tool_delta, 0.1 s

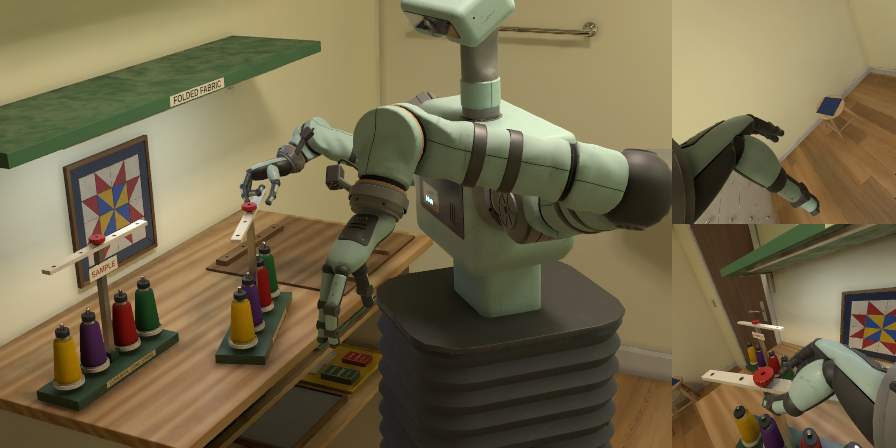R -180 663 1964, -11 57 -82, -99 -1 13, 19, tips 12 16 105, 13 60 105, 5 36 62. L -1 477 1006, 0 100 0, 46 0 89, 81, tips 13 10 103, 18 -89 104, 3 -90 105. Base. Camera 948, -1 34 94, 100 3 0

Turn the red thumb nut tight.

R498526497500500500499t500500500i500501500m500500500 L500499501 B500500500
